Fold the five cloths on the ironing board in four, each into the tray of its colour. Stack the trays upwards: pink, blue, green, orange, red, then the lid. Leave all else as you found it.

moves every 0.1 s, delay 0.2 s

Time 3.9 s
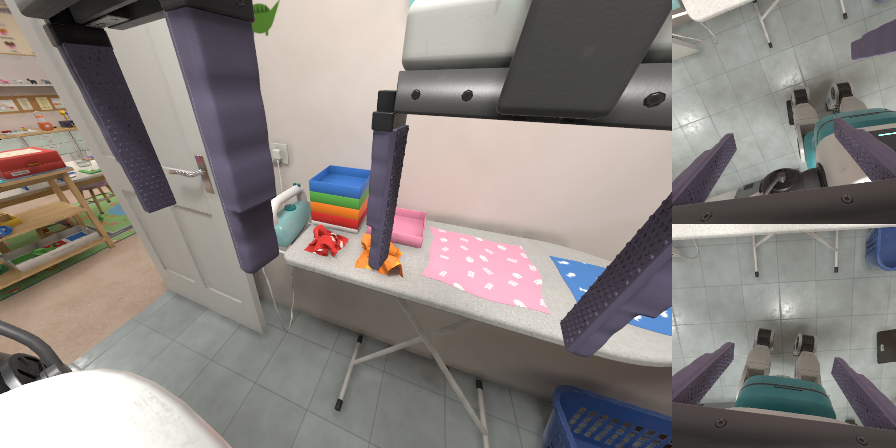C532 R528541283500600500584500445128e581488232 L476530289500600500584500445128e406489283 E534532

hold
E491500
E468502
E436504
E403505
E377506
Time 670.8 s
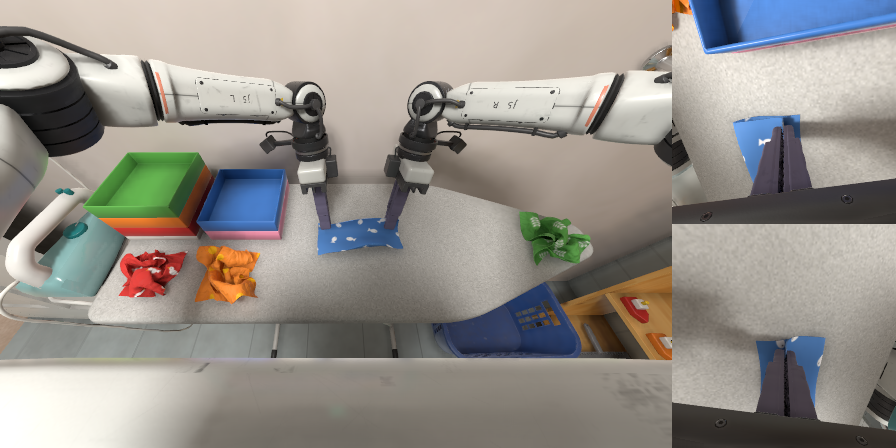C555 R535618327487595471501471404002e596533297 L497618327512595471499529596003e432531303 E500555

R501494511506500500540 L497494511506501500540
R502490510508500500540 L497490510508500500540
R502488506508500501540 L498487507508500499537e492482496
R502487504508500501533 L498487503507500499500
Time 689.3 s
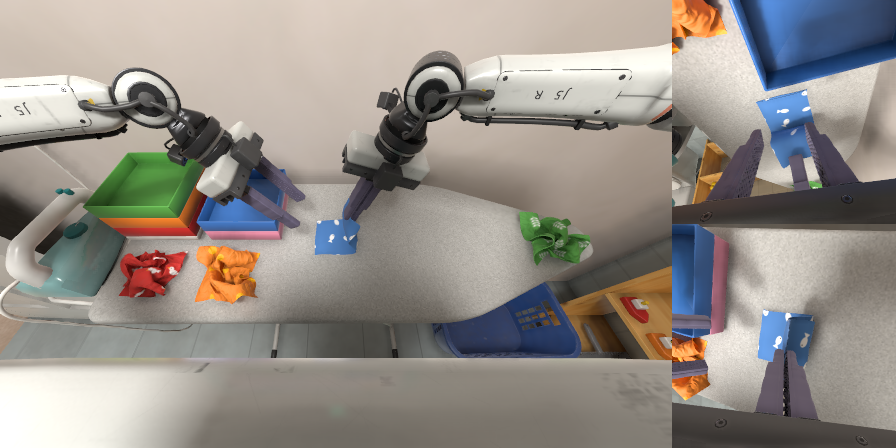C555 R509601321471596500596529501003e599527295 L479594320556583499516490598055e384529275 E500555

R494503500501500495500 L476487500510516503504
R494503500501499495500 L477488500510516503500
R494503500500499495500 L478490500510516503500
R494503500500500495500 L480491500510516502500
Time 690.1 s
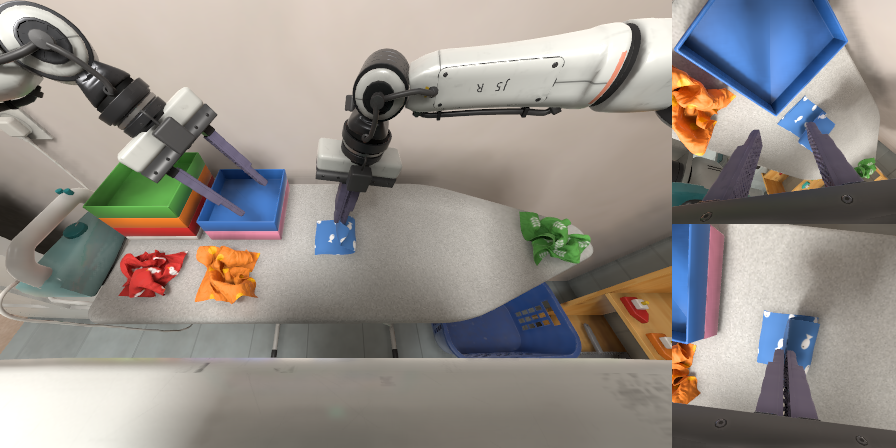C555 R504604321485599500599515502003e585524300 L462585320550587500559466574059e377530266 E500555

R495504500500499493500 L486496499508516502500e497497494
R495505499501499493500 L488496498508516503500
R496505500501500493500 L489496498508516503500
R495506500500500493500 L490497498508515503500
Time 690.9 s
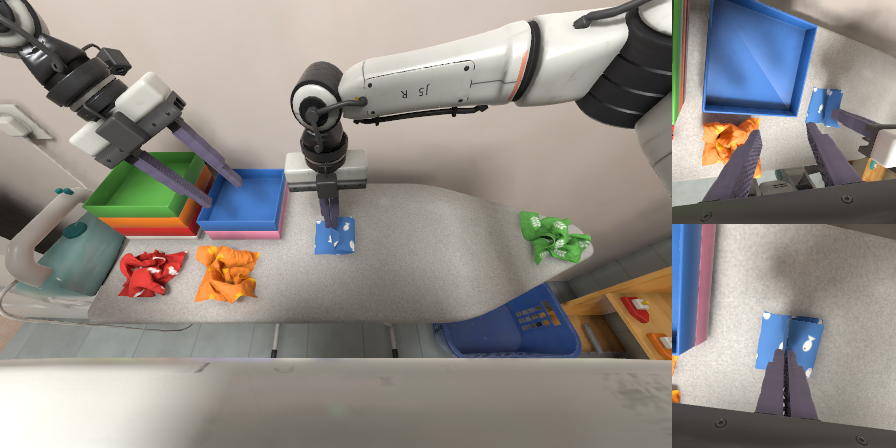C555 R500609321507600501600493504003e567523303 L451581319543590499587458525059e375529262 E500555

R495512500500500491500 L492497500506512501500
R494514500500500490500 L493497500505512501500
R495515500501500491500 L494497500505511500500
R496510499501500494500 L497498500503507500500
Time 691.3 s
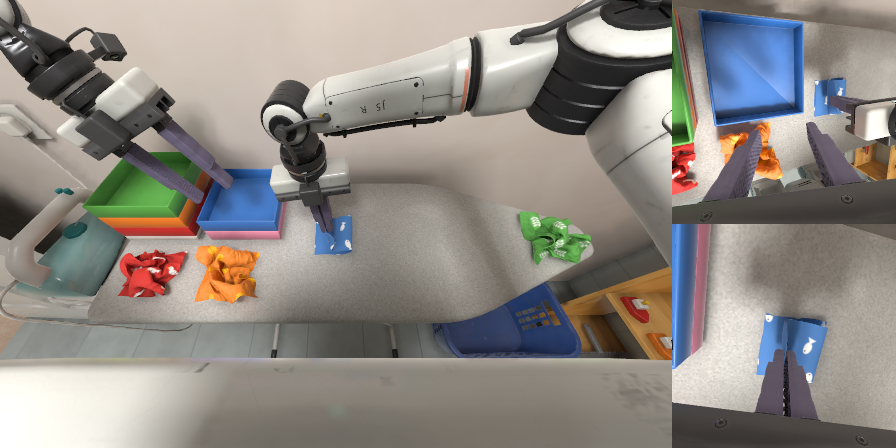C555 R498613321519598501598481504003e555526303 L448580319542591500591458507059e374530261 E500555

hold
hold
R501500501
hold
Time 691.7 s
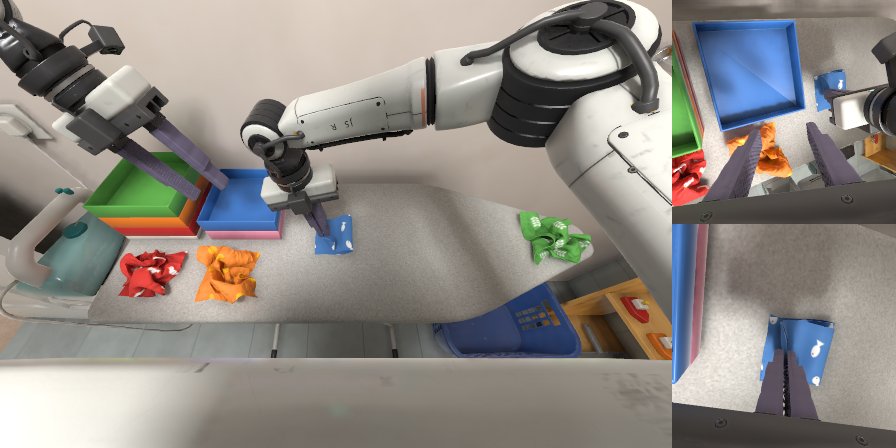C555 R497616321524597501597476504003e549528302 L447579319542591500591458500059e374530260 E500555

hold
hold
R501501501
hold
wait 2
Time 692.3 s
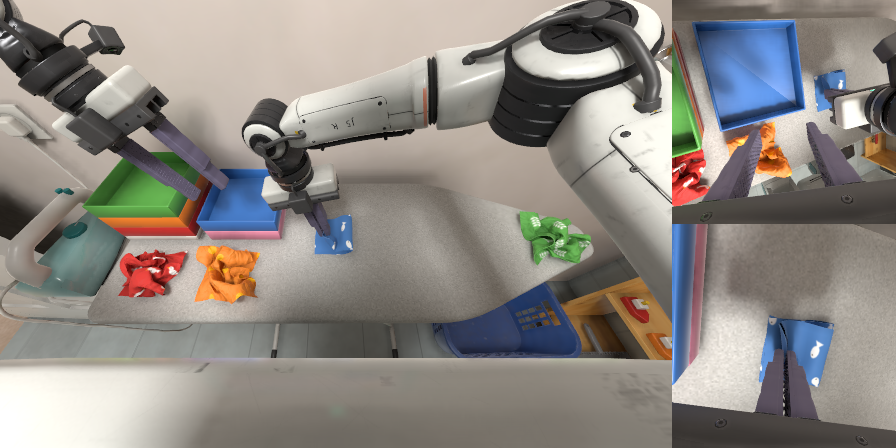C555 R497616321524597501597476504003e550528302 L447579319542591500591458500059e374530260 E500555

R498503500500500498500
R496506500499500495500
R495507500499499494500
R495507500500500494500
hold
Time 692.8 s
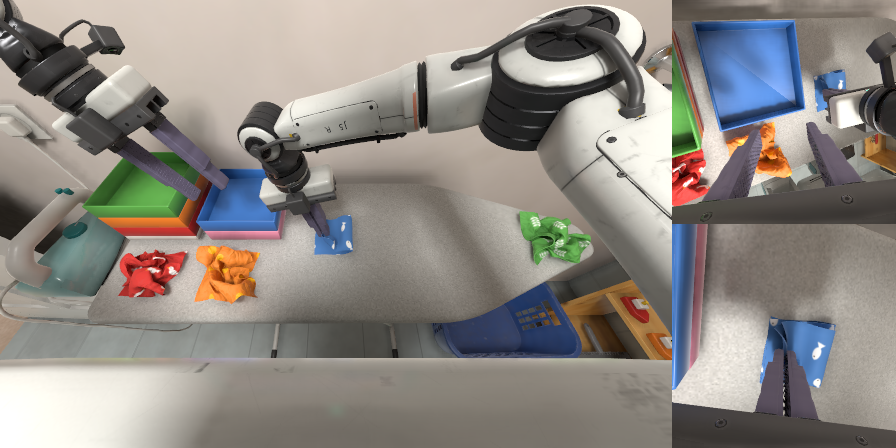C555 R496618322530596501595470504003e544530301 L447579319542591500591458500059e374530260 E500555

hold
hold
R497503499500499503506
R494502499500499506515
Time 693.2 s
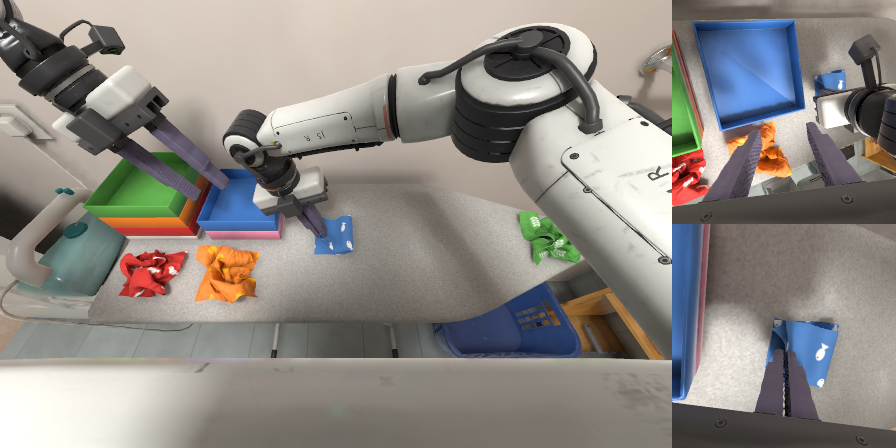C555 R495618322533594501594467503003e541531301 L447579319542591500591458500059e374530261 E500555

R492503499499500507500
R491504499499500508524
R490504499499499508500
R492501501500500508514
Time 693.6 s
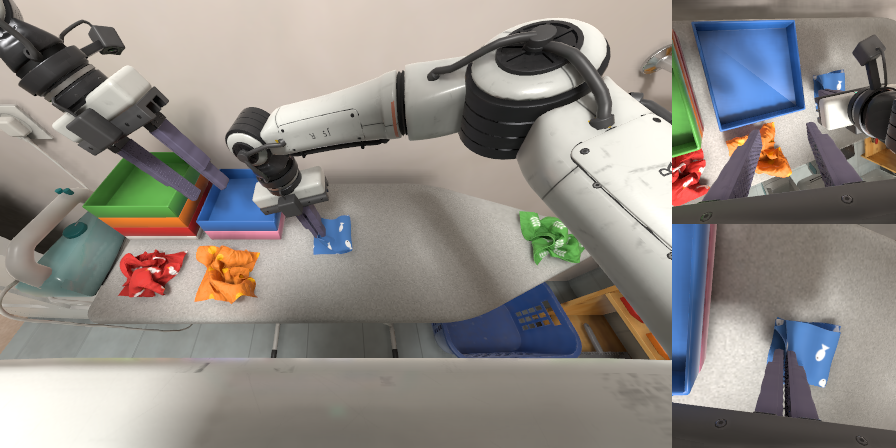C555 R493618321527596501596473504012e544531301 L447579319542591500591458500059e374530260 E500555

R492500500500500508500
R492499500500500508500
R493499500500500507500
R494498500499500507500
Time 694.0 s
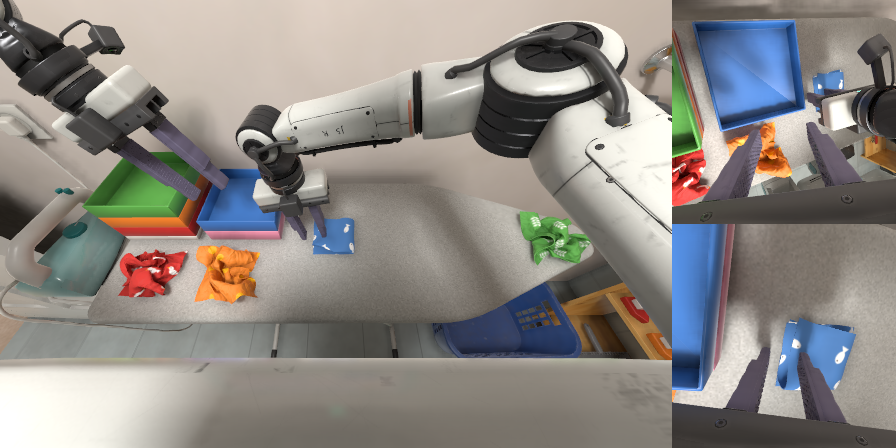C555 R489619321514599501599486505037e549531302 L447579319542591500591458500059e374530260 E500555

R494497500499500506500
R495498500500500505500
R497499499500500503500
hold
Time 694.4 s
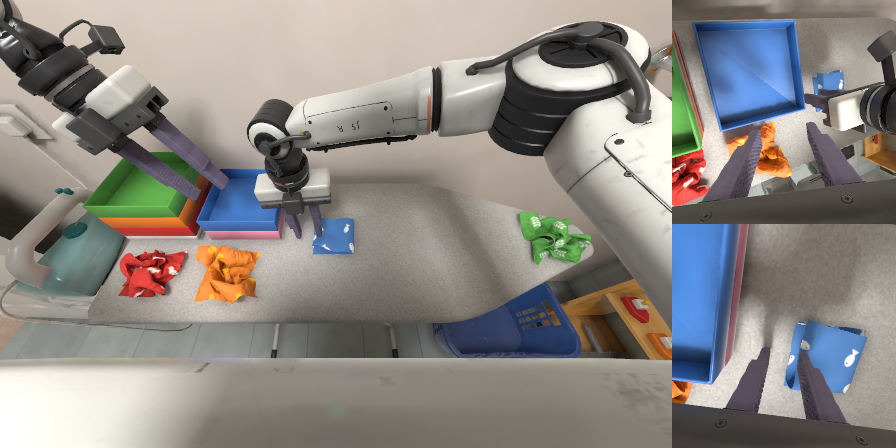C555 R487618321506600500600494505037e553531303 L447579319542591500591458500059e374530260 E500555

hold
hold
R500492501500500501500e502491499
R500483501500500502500e506488499
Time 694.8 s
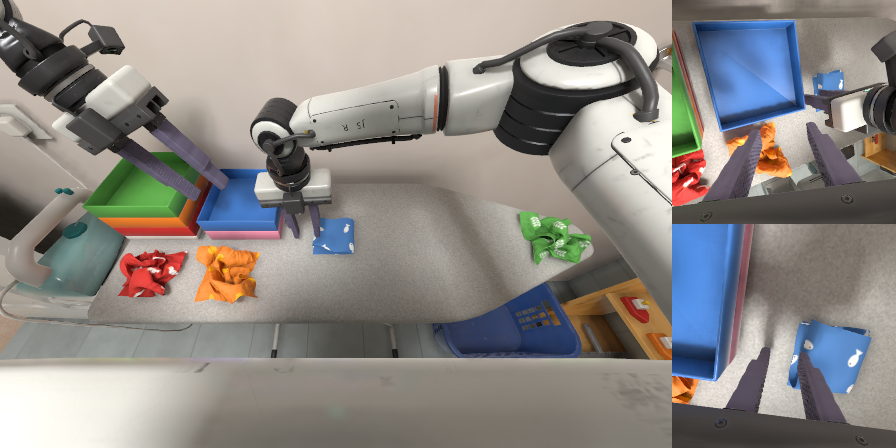C555 R486618321504600500600496505037e554531303 L447579319542591500591458500059e374530260 E500555

R500479501500501503500e510488499
R501482500500501503500e508492500
R501489501
hold
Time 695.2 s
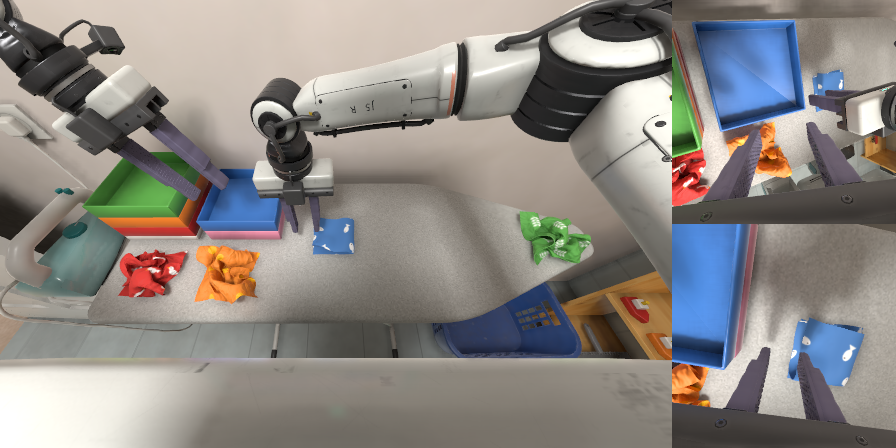C555 R486610321500600500600500504037e557526303 L447579319542591500591458500059e374530260 E500555

hold
R500500500
R502499500 L500500500500500500503
R514494500500500501500
R528488500500501502500 L500501500500500500504
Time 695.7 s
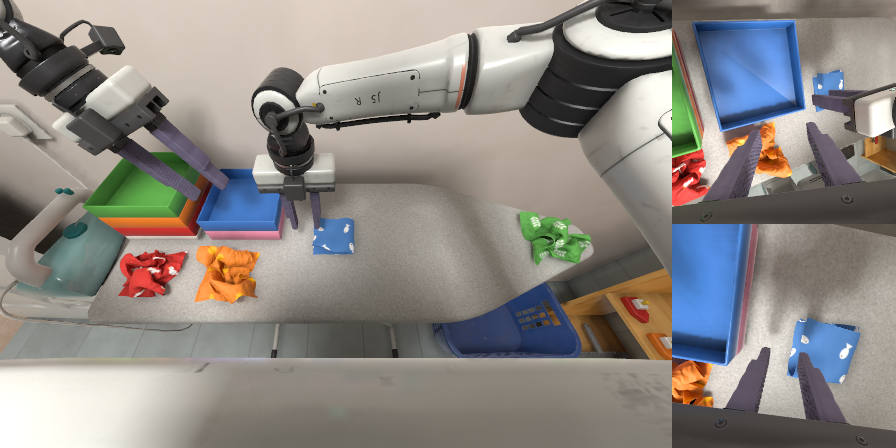C555 R487609321500600500600500504037e558526303 L447579319542591500591458500059e374530260 E500555

R536484500499501502500 L502501500
R538484499499501502503 L502501499
R541484499 L503502499501500501500
R543483499500501501504 L504503500501499501505
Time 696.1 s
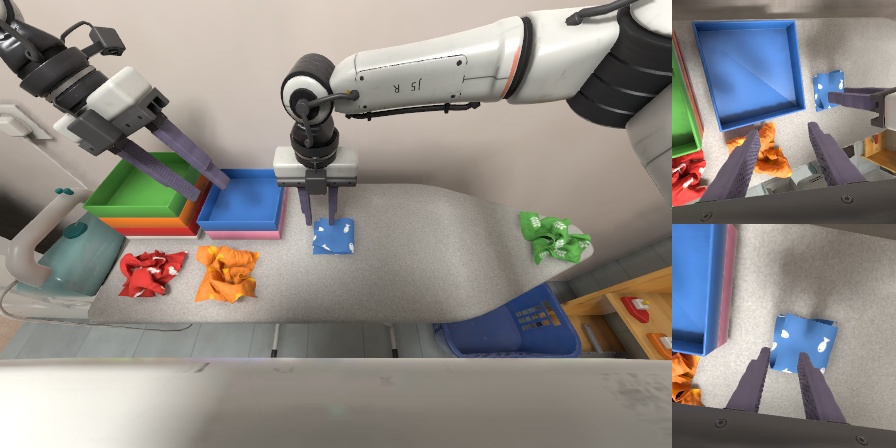C555 R501603321497600500600503502037e574522302 L447580319542591500591458500063e374530260 E500555

R546484499499501501500e543491485 L506504500500499501500
R548485500499501500500e542491482 L508505500500500502507
R549485500 L514508501500500505500
R551485499500500498500 L523512501500500506507
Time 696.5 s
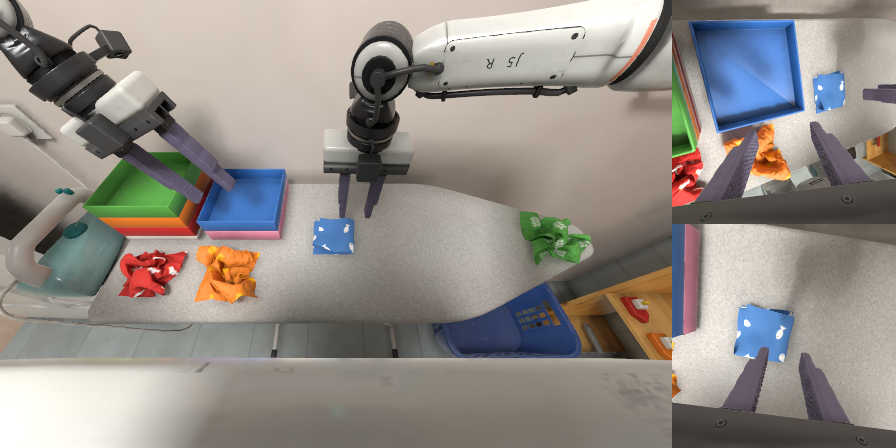C555 R521596321495600500600505501041e594518295 L450581319540592501592460500075e375530262 E500555

R553485499500500497500 L532515502500500507500e520491528
R554486499499500497500 L537516502500500507508e525489532
R555488499499500497500 L539517502500500507500e528492533
R555491499 L538518502500500506506e533493533
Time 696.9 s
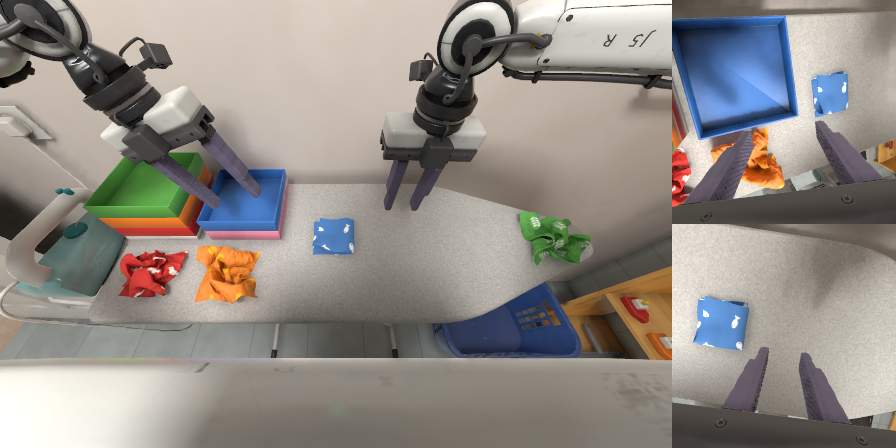C555 R544589321497600500600503501041e611518284 L463587320530595500595470501090e383526274 E500555

R555493500500500498500 L537517503500500507500
R554495500 L536516503501500508506
R554496501e523507471 L536516503501500508500
R554496501e520506471 L536515503500500508506
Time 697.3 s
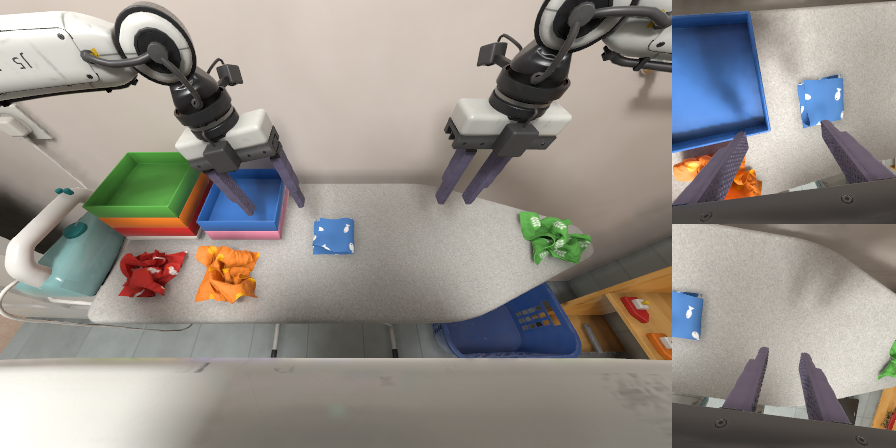C555 R568586321499600500600501501041e624521271 L479595321519598500598481501102e399523288 E500555

R552497500 L534516503500500508500
R551498500 L530517502500500507506
R550498501 L524517502501500507500
R547499500 L518518501501500506500
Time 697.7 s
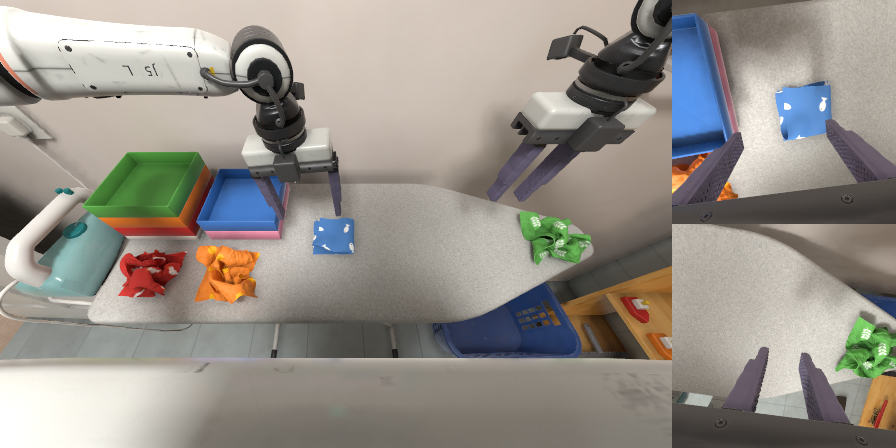C555 R588585321499600500600501501041e633525259 L493601322507600500600493500115e419523298 E500555

R545500500 L514520501500500503500
R543500500 L510521500500500501500
R540500501 L507522500
R535500500 L505521500
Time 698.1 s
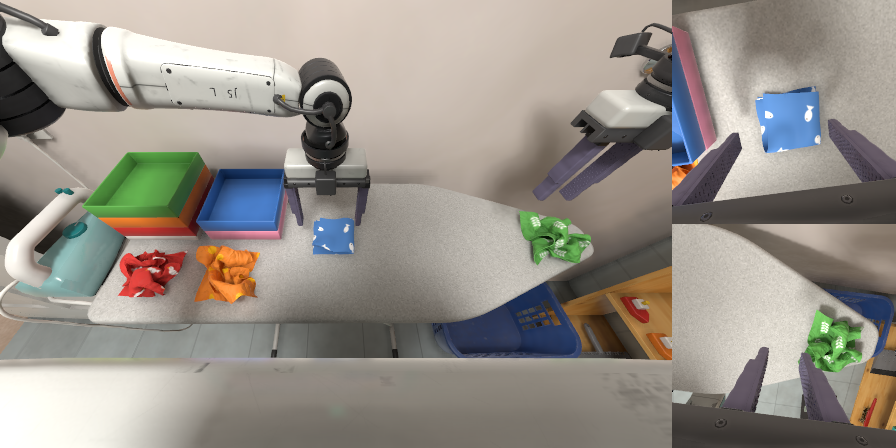C555 R611584321499600500600501501041e636529251 L501611322500600500600500501114e430527302 E500555

R521500500 L503513500
hold
L499500500
L499500500
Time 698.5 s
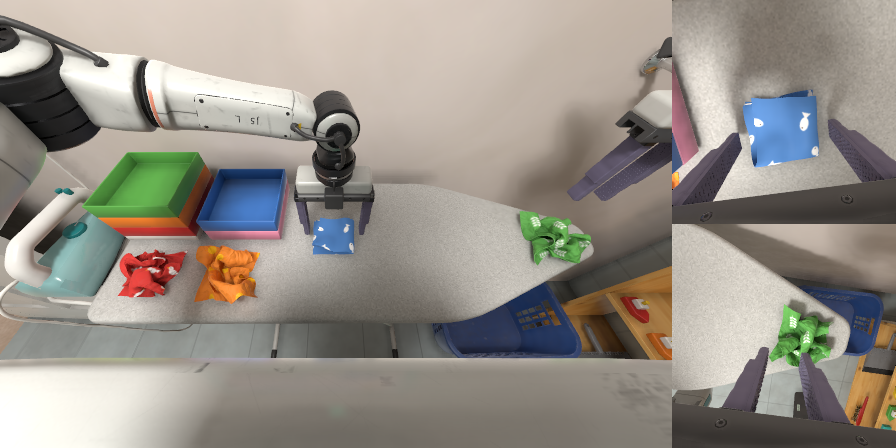C555 R621584321499600500600501501041e637530249 L502617322500600500600500500114e432530303 E500555

hold
hold
R500499500
hold
hold
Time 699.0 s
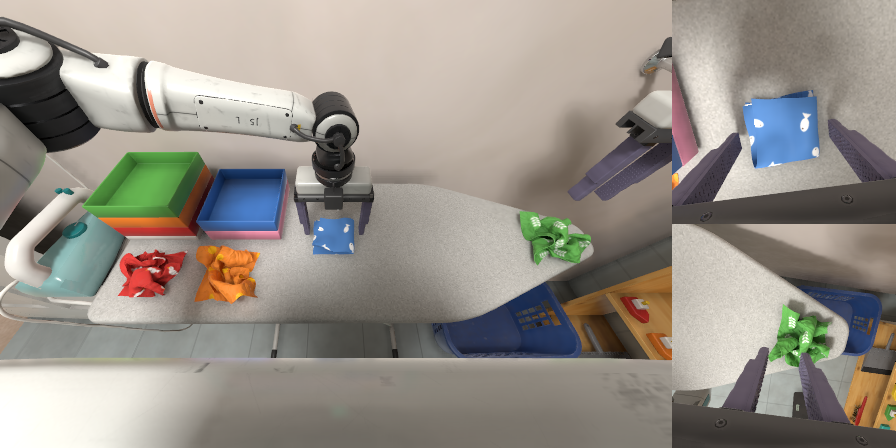C555 R620584321500600500600500501041e637530249 L502617322500600500600500500114e432530302 E500555

hold
L500505500
L501510500
L501512499
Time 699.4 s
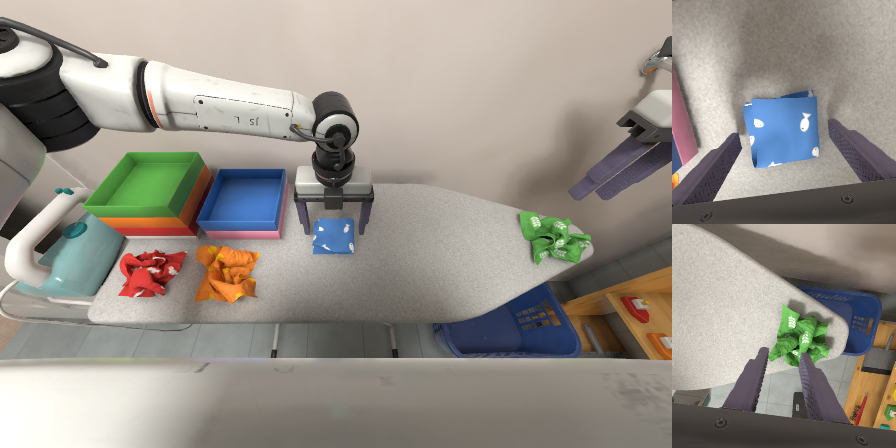C555 R620584321500600500600500501041e637530249 L502618322500600500600500500114e432530303 E500555

L500511499
L500506500
hold
hold
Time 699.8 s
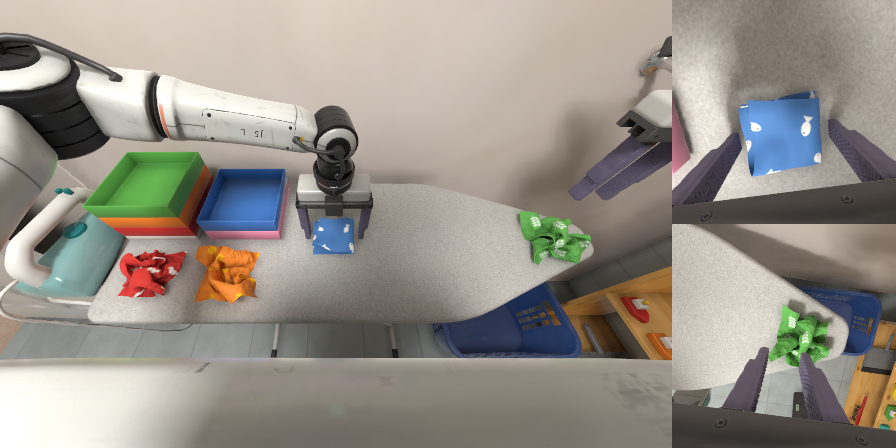C555 R620584321500600500600500501041e637530249 L502622322500600500600500500114e432533303 E500555

hold
L500501500
L500502500
L500503500
L500503500
L500504500
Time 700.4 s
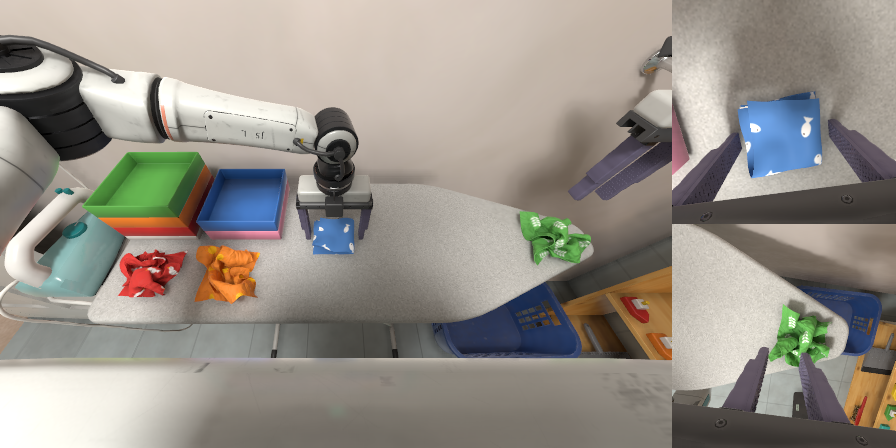C555 R620584321500600500600500501041e637530249 L502622322500600500600500500114e433533303 E500555

hold
hold
hold
R500500501 L500503500500500500492
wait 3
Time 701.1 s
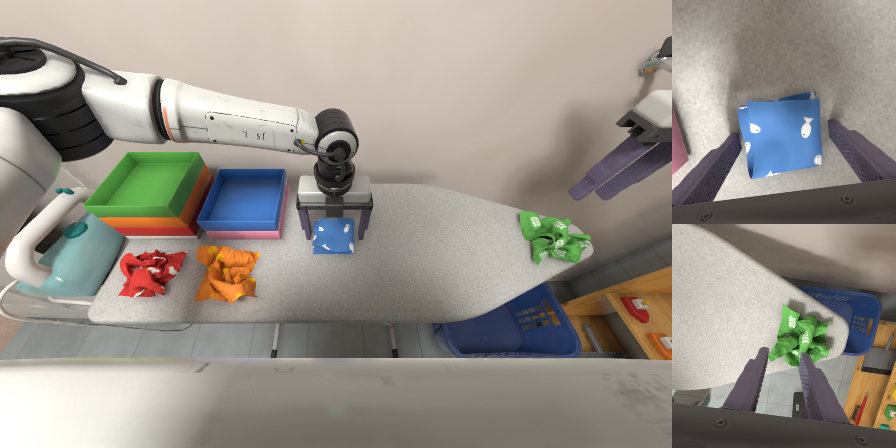C555 R620584321500600500600500501041e637530249 L502622322500600500600500500107e433533303 E500555

L500502500500500500490
hold
hold
hold
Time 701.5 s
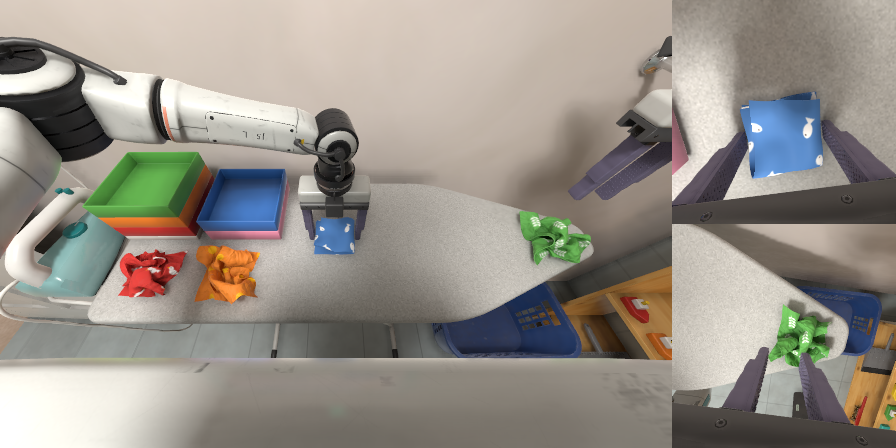C555 R620584321500600500600500501041e637530249 L502622322500600500600500500097e433533303 E500555

L500503500500500500490
hold
hold
hold
L499503500500500500490
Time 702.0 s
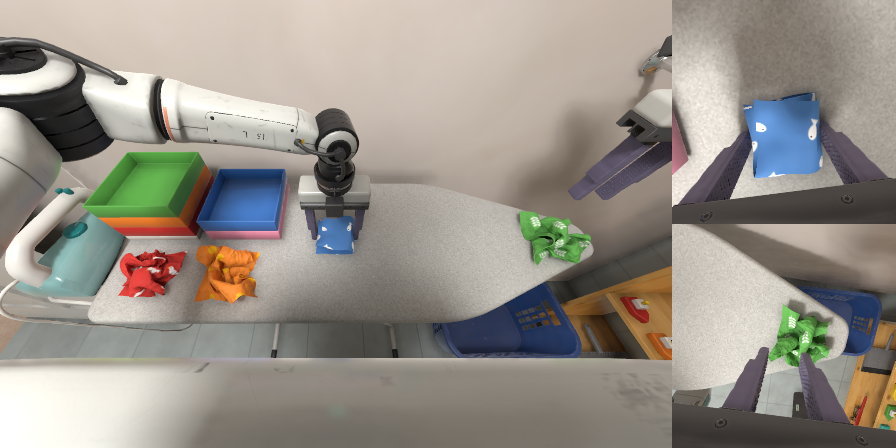C555 R620584321500600500600500501041e637530249 L502622322500600500600500500088e433533303 E500555

L499503500500500500490
hold
hold
L500502500500500500492
